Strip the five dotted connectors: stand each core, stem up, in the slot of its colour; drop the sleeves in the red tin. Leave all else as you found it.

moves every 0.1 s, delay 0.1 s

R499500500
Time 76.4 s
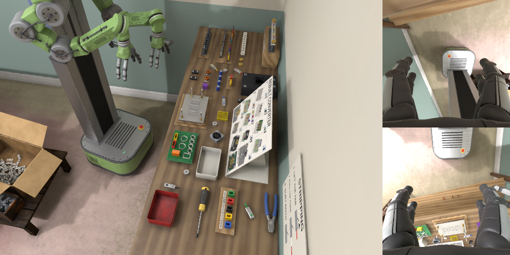C552 R422740536500600500540500592126t518426647i518574647m482574647r482426647e350706530 L455763589500600500460500408126t518574647i518426647m482426647r482574647e389717625

hold
L499499500
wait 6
R500500499 L501500501t500499500i500501500m500501500r500499500
R501502491497499500500t500506500i500494500m500494500r500506500 L507500505502499497500t500494500i500506500m500506500r500494500
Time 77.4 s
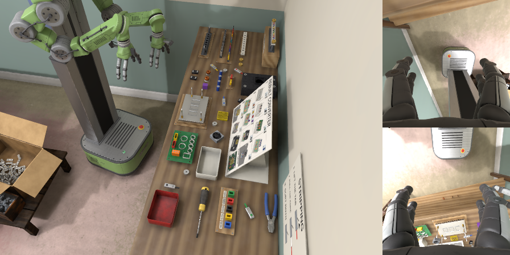C552 R422740536500600500540500592126t518426647i518574647m482574647r482426647e350706530 L455763589500600500461500408126t518574647i518426647m482426647r482574647e389717625

R503504480493498499500t500512500i500489500m500489500r500511500 L516500510504499492500t500488500i500512500m500512500r500488500
R506506464488496499500t500511500i500489500m500489500r500511500e504511501 L530499517506499486500t500488500i500512500m500512500r500488500e499502500
R508508450484494499500t500509499i500489499m500489499r500511499 L541497523508498482500t500491500i500511500m500511500r500489500
R510508438479491499500t500506500i500489500m500489500r500511500 L552490528510497476500t500494500i500511500m500511500r500489500
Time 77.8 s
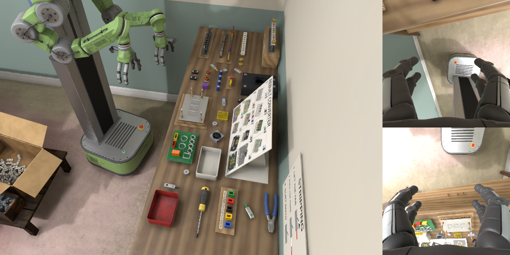C552 R424743525502599488535511593109t518438647i518563647m482563647r482438647e351708530 L465763595514599507463511408108t518562647i518438647m482438647r482562647e390718625

R511506429475489500500t500505500i500489500m500489500r500511500 L559483529511498472500t500495500i500511500m500511500r500489500
R511502425473488500500t500505500i500488500m500488500r500512500 L561475527510499469500t500495500i500511500m500511500r500489500
R512498425472486500500t500507500i500489500m500489500r500511500 L560468524510500468500t500494500i500511498m500511498r500489498
R514492428471484501500t500508500i500489500m500489500r500511500e501515501 L556460519509502467500t500492499i500511493m500511493r500489493e501506499
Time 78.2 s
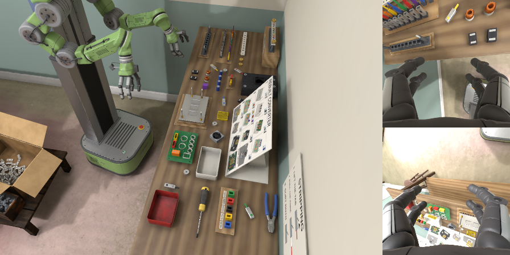C552 R429745494506590456520542588088t518445647i518549647m482549647r482451647e354715531 L491755607550584521475537410088t518555647i518451647m482451647r482549647e391722623

R517488430469482502500t500508500i500488500m500488500r500512500 L553453513509504466500t500492499i500512488m500512488r500488488
R520484436468479502500t500509500i500488500m500488500r500512500 L548446506508506465500t500491498i500512486m500512486r500487486
R524480444468477502500t500509500i500488500m500488500r500512500 L542442499507508466500t500491495i500511490m500511490r500489490
R528477455469475503500t500509500i500488500m500488500r500512500 L535438490507511466500t500491492i500511495m500511495r500489495
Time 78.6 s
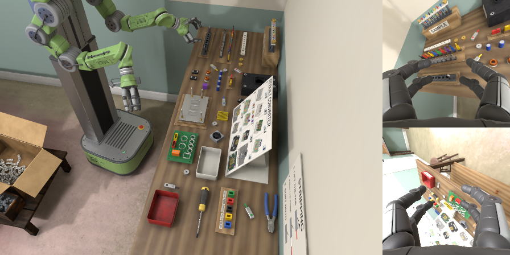C552 R438739464520565426496576565064t518455647i518536647m482536647r482464647e355722531 L514734612583549525492555417062t518545645i518467634m482467634r482533634e393725623

R532476466469474504500t500510500i500488500m500488500r500512500 L528436483507514467500t500490488i500503498m500503498r500497498
R536476480469472503500t500512500i500489500m500489500r500511500 L519436474507516468500t500489489i500504499m500504499r500496499
R540477492470470503500t500512500i500494500m500494500r500506500 L511437467508518469500t500490493i500503500m500503500
R543478507471468503500t500512500i500496500m500496500r500504500e495501503 L502441459509521470500t500492497i500503500m500503500
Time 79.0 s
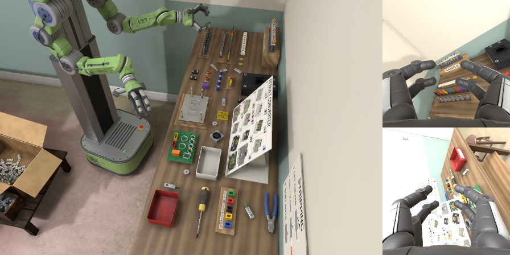C552 R453728451548532418474594522038t518468647i518522647m482522647r482478647e355726532 L526706603599505509504565424041t518531633i518474631m482474631r482526630e395728622

R542481518472469503500t500503500i500495499m500495499r500505499e496495503 L495448456509522473500t500503502i500503499m500503499r500497499e504505499
R531486522479475502500t500510497i500483494m500483494r500517494e496496502 L491463464507518481500t500496497i500511496m500511496r500489496e502503499
R519493520486483501500t500504500i500500499m500500499r500500499e496499502 L490479476505513488500t500499499i500502500m500502500r500499500
R513494518490487500500t500508498i500494498m500494498r500506498 L490487482504510492500t500492496i500506498m500506498r500494498
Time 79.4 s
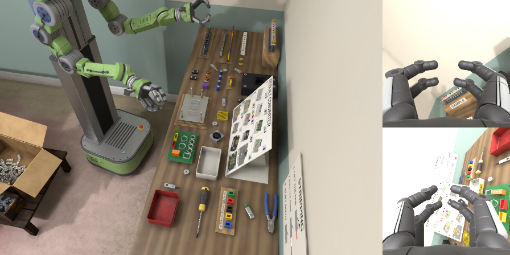C552 R470721458575510435469593479018t518478646i518512644m482512644r482488644e354725532 L524687586595475482506571430031t518527631i518480629m482480629r482520629e396729621

R512496518491488500500t500500501i500509503m500509503r500491503 L491490482504509493500t500498500i500494502m500494502r500505502
R512496518492488500500 L491489482503509493500t500499501
R513495518492488500500 L491488482503508493500i500495502m500495502
R511496516492489500500 L491490483504508493500
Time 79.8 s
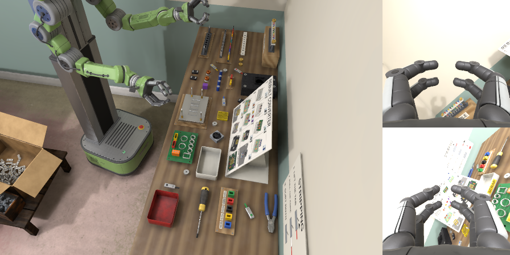C552 R475719465585503447474589462021t518481646i518518646m482518646r482482646e353724533 L521682578589467469505574433030t518523630i518477630m482477630r482522630e394722622

R509496515492491500500 L491494484504507494500
R507495516492491500500 L490497485504507496500
R507496518492490501500e504461498 L490497486505507496500
R507496519493490501500e502486499 L490496487505506496500e499491500
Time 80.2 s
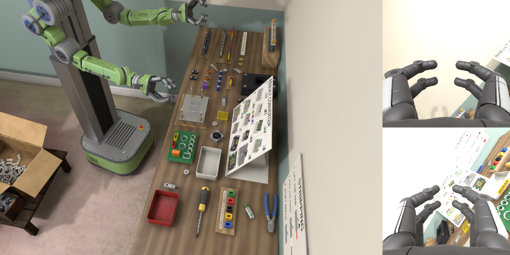C552 R479717471591497458479583449023t518480646i518520647m482520647r482480647e354710532 L518680571583462459504578437031t518524631i518476631m482476631r482524630e393712622

R508497518493490501500 L491497487504506496500
R508497516493491501500e503500499 L492497486504506496500
R507497515492492501500 L492497486505506496500
R507497516492492501500 L490497486505507496500e502499499
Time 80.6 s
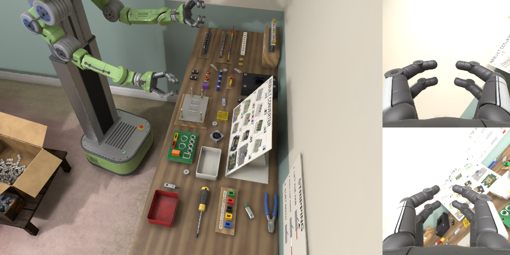C552 R483716479595495470485577438023t518480646i518520647m482520647r482480647e355706532 L514679565577461450504582442031t518524631i518476631m482476631r482524630e393709622

R511497530484485502500e505501498 L481501474511512493500e502501499
R517497549472476504500e508511496 L469508457519518490500e504505499
R518506560465470507500 L461520449526522489500
R514517560463469509500 L460532451531523490500
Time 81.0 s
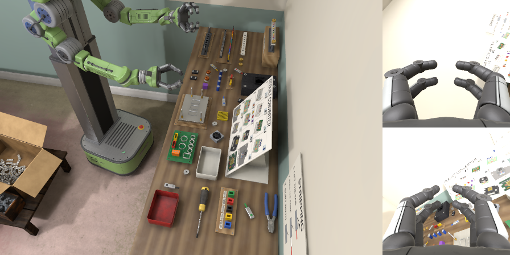C552 R489716495600495497501554416023t518480646i518520647m482520647r482480647e357708531 L504681550561466428504591460031t518524631i518476631m482476631r482524630e394709622

R508529553463469511500 L463544461535522492500
R504540545463470513500 L468555471538520493500
R500546533462470515500 L474564484540517494500
R496551521462471517500 L479569496543514495500
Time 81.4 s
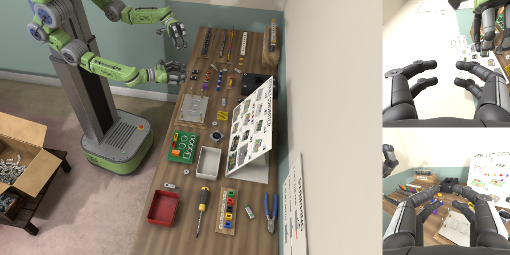C552 R492730518591521536536507407024t518480646i518520647m482520647r482480647e365709527 L489702534534504406510599507031t518524631i518476631m482476631r482524630e396708621

R493550508462471519500 L485569511545512497500
R491545498463471520500 L490566524545510500500
R491533490466470520500 L493557535544507503500
R492521485469468520500 L495545541542504504500
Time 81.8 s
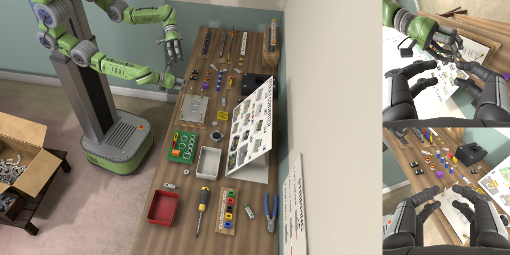C552 R489752520561565546573477436024t518480646i518520647m482520647r482480647e378706522 L483733541520560422517576563032t518524631i518476631m482476631r482524630e400708620

R494503476470467520500e552481485 L499532547541500504500
R497488469470467520500 L505520552540496503500
R502472466473469518500e555468489 L510506551536492501500
R507460469477473516500e551466492 L514494544530489498500
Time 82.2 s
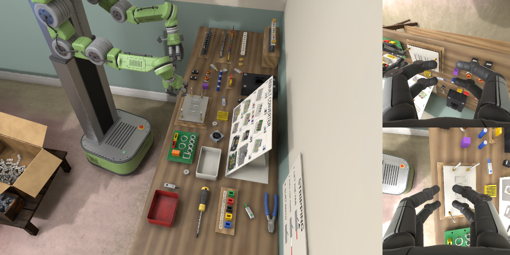C552 R486754508519593530598484487024t518480646i518520647m482520647r482480647e398698516 L484746563517593468512530595032t518524631i518476631m482476631r482524630e405706617

R509459477483480511500e540473495 L513487530522489496500
R508468487489488506500e526480498 L510487517514491496500
R504481495495494502500e514488500 L505491507507494498500
hold
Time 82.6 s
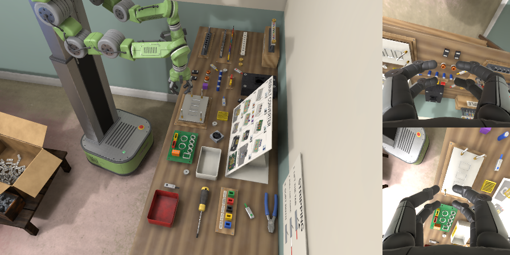C552 R489739499501599512599498514024t518480646i518520647m482520647r482480647e414687513 L490742575523597498499503600032t518524631i518476631m482476631r482524630e410703613

hold
R499500501500500500500
hold
hold
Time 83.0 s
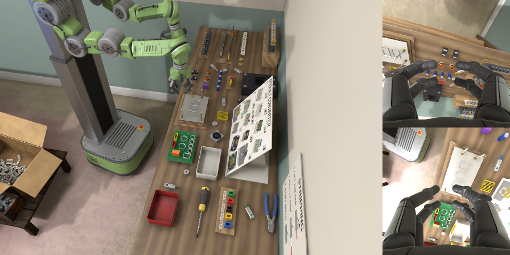C552 R489739499500599511599498515024t518480646i518520647m482520647r482480647e415685513 L490742575523597499497501600032t518524631i518476631m482476631r482524630e411702613

R499502500e501503500 L499502500e502506499
R499509500e501510500 L499509500e502513499
R498517500e501518500 L499517500e501520499
R499523501e501523500 L499523500e501524500
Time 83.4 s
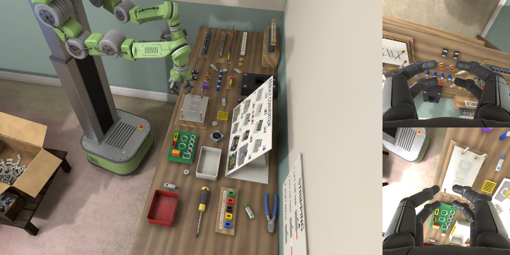C552 R489742499500599511599498515024t518480646i518520647m482520647r482480647e415687513 L490745575523597499497502600032t518524631i518476631m482476631r482524630e411705613

R499526501e501526500 L499526501e500526500
R499525500e501525500 L499525501e500525500
R499520500e501522500 L499520500e501522499
R499512500e502514500 L499512500e501515499
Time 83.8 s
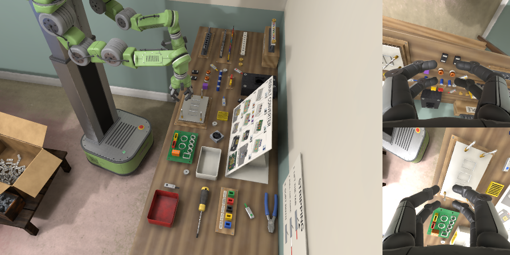C552 R490753499500599511599498515024t518480646i518520647m482520647r482480647e415698513 L490756575523597499497502600032t518524631i518476631m482476631r482524630e411715613

hold
hold
hold
R498500501
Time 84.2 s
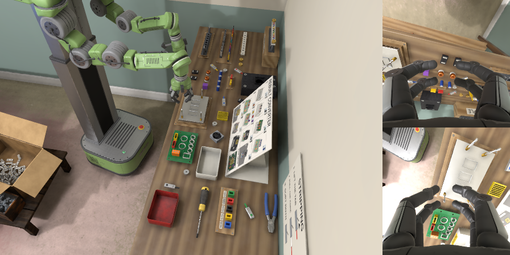C552 R490754499500599511599498515024t518480646i518520647m482520647r482480647e416701513 L490758575524597499497502600032t518524631i518476631m482476631r482524630e411719613

hold
B501499500
B503496501
B506491502
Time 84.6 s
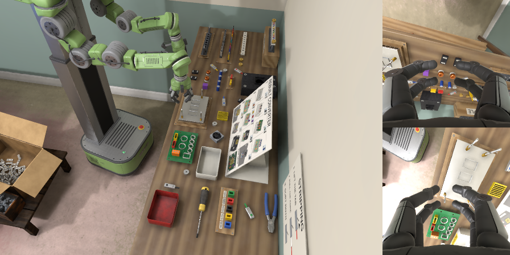C552 R490754499500599511599498515024t518480646i518520647m482520647r482480647e415701513 L490758575523597499497502600032t518524631i518476631m482476631r482524630e411719613

B510486503
B514480504
L499500497 B518475506
B521470507
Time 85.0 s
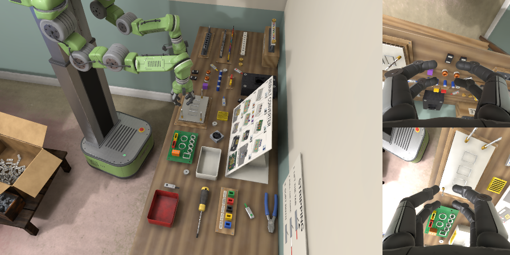C552 R492754494500599511599498516024t518480646i518520647m482520647r482480647e418701507 L491758570523597499497502600032t518524631i518476631m482476631r482524630e413719606

B524465508
B527460509
B530457510
B533453510
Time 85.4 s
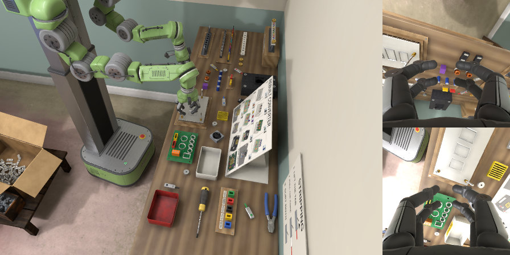C552 R498754477500599511598498519024t518480646i518520647m482520647r482480647e423701491 L496758553523597500494502600032t518524631i518476631m482476631r482524630e415719590

B536450511
B538447512
B540444512
B541442513
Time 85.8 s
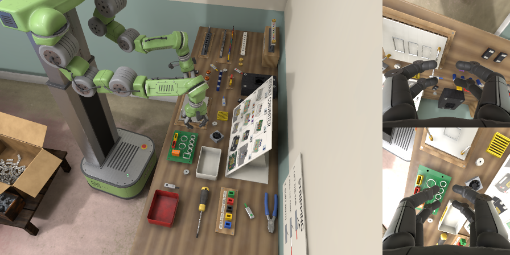C552 R508755456499599511598498522024t518480646i518520647m482520647r482480647e432701468 L503758532523597501491502600032t518524631i518476631m482476631r482524630e421719567

B542441513
B542440514
B543439514
B543439514
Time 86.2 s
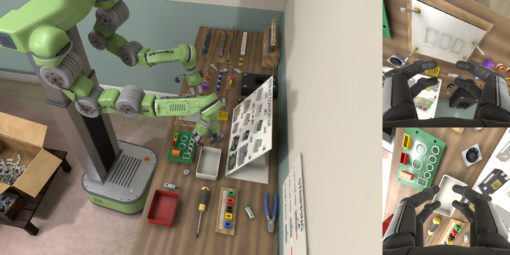C552 R519755431499599511597498526024t518480646i518520647m482520647r482480647e443701441 L511758507523597502487502599032t518524631i518476631m482476631r482524630e428719540

B543439513
B543440513
B542442513
B540444513
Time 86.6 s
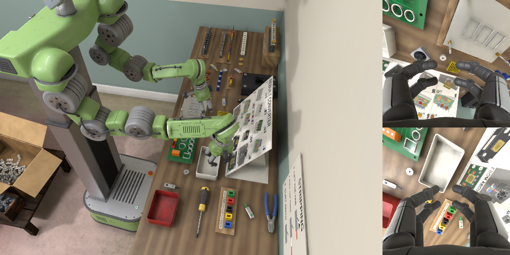C552 R532755407499599511595498530024t518480646i518520647m482520647r482480647e455701414 L521758482523597503483502598032t518524631i518476631m482476631r482524630e437719511

B538446512
B536448512
B534452511
B532455510
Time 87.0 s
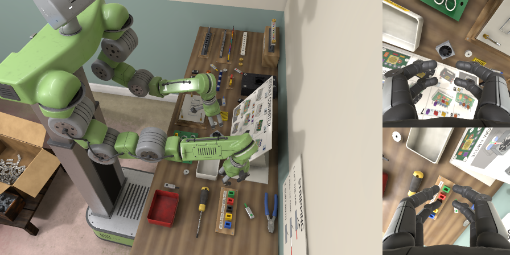C552 R544755386498599511594498533024t518480646i518520647m482520647r482480647e467701390 L531758461523597503479502598032t518524631i518476631m482476631r482524630e445719487

B529459509
B526463508
B523468507
B519473506
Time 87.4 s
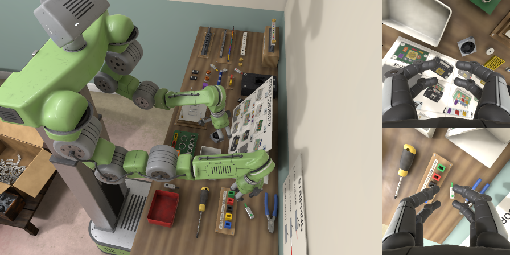C552 R554755370498599511593498536024t518480646i518520647m482520647r482480647e477701371 L539758445523597504477501597032t518524631i518476631m482476631r482524630e452719468

B515477505
B512483504
B508488503
B504494502
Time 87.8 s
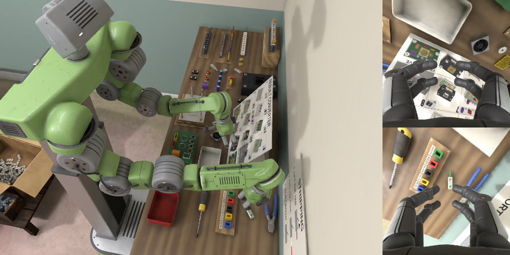C552 R559755363498599511593498537024t518480646i518520647m482520647r482480647e483701361 L542758437523597505475501597032t518524631i518476631m482476631r482524630e457719457

hold
hold
hold
hold
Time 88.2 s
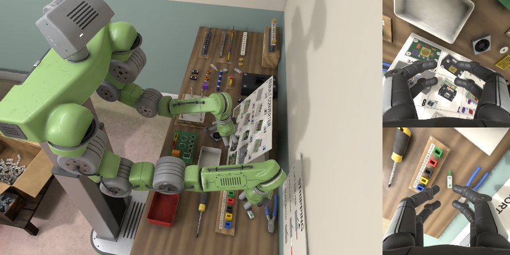C552 R559754363498599511593498537024t518480646i518520647m482520647r482480647e484701360 L543758437523597504475502597032t518524631i518476631m482476631r482524630e457719456

hold
hold
hold
hold
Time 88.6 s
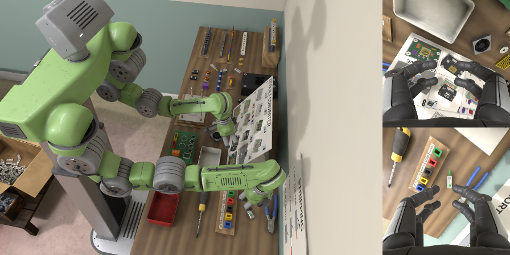C552 R560755362498599511593498537024t518480646i518520647m482520647r482480647e484701360 L543758437523597504475502597032t518524631i518476631m482476631r482524630e457719456

hold
R500504502498500499500
R503512503496500499500
R505523504493500499500
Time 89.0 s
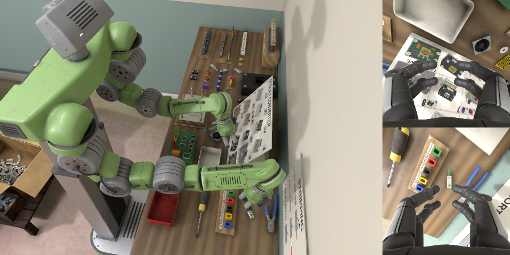C552 R560756363498600509593498537024t518480646i518520647m482520647r482480647e484702360 L543758437523597504475502597032t518524631i518476631m482476631r482524630e457719456

R507532504492500498500
R504537503494500498500
R500536501
R498528500499500499500
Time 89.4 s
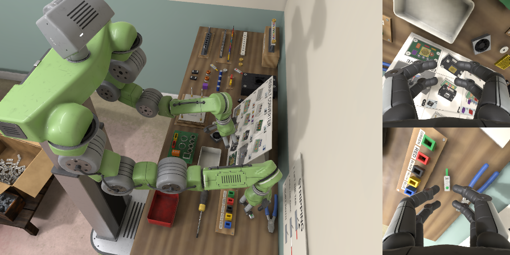C552 R563770364499600500593500537024t518480646i518520647m482520647r482480647e485708363 L543758437523597504475502597032t518524631i518476631m482476631r482524630e457719456

R498518500
R499508500
hold
hold
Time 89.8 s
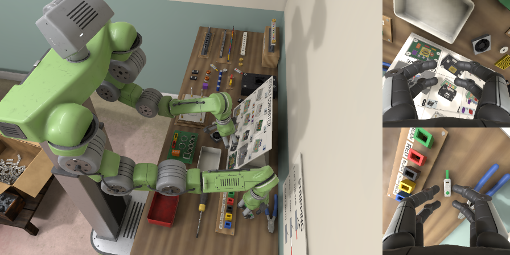C552 R562777364500600500593500537024t518480646i518520647m482520647r482480647e485712364 L543758437523597504475502597032t518524631i518476631m482476631r482524630e457719456

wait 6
R498499500 L498499500
R498498500
hold
hold
hold
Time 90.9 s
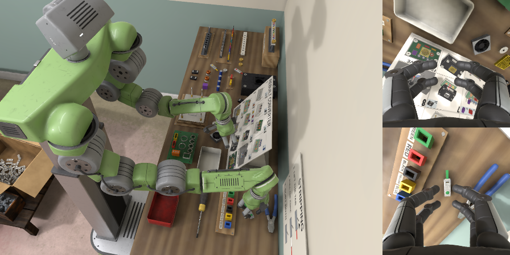C552 R562776364500600500593500537024t518480646i518520647m482520647r482480647e485712364 L543758437523597504475502597032t518524631i518476631m482476631r482524630e457719456

R499504502
R499509504
R499514504
R500517502
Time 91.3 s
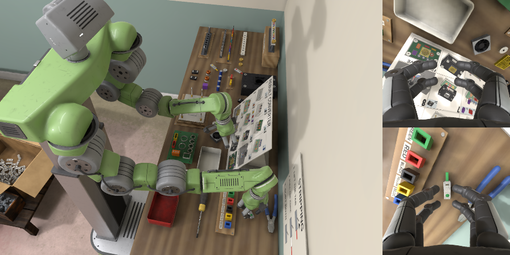C552 R562779365500600500593500537024t518480646i518520647m482520647r482480647e485713364 L543758437523597504475502597032t518524631i518476631m482476631r482524630e457719456

R500516501
R499511500
R498506499
hold
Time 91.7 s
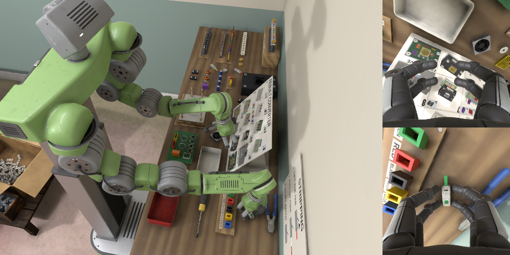C552 R563785365500600500593500537023t518480646i518520647m482520647r482480647e485715364 L543758437523597504475502597032t518524631i518476631m482476631r482524630e457719456

hold
Rt500502500i500497500m500497500r500503500
Rt500504500i500495500m500495500r500505500
Rt500504500
Rt500504500i500495500m500495500r500505500
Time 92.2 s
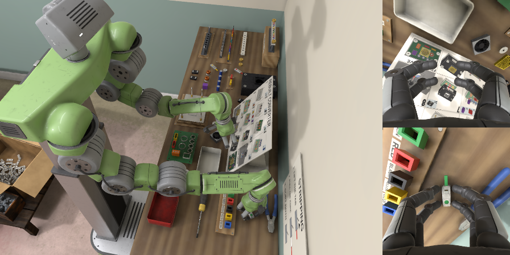C552 R563785365500600500593500537020t518482646i518518647m482518647r482482647e485715364 L543758437523597504475502597032t518524631i518476631m482476631r482524630e457719456

Rt500504500i500495500m500495500r500505500
Rt500502500i500495500m500498500r500501500
R498501500t500508497i500487495m500487495r500513495
Rt500517491i500474486m500474486r500526486
R498501500t500525486i500465478m500464478r500536478
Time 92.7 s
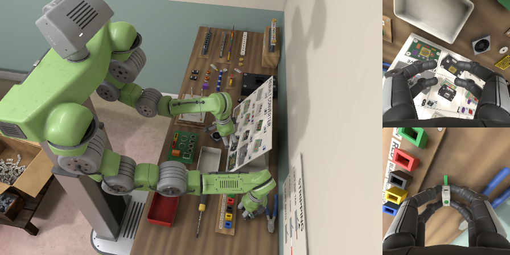C552 R563785365501600500593500537013t518485647i518515647m482515647r482485647e485715364 L543758437523597504475502597032t518524631i518476631m482476631r482524630e457719456

Rt500524487m500466479r500535479
Ri500467480m500467480r500534480
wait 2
R499491500501500500500
R499481500502500501500
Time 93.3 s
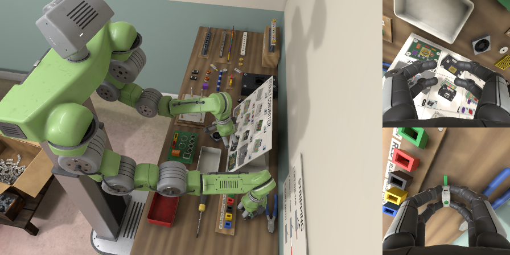C552 R562785365500600500593500537010t518487646i518513646m482513646r482487646e485715364 L543758437523597504475502597032t518524631i518476631m482476631r482524630e457719456

R498466501503499502500
R494457504506498504500 L498499499
R480460516513497508500 L496498494496502497500e496508502
R464470529521495512500e494486494 L492497486491504493500e486515505
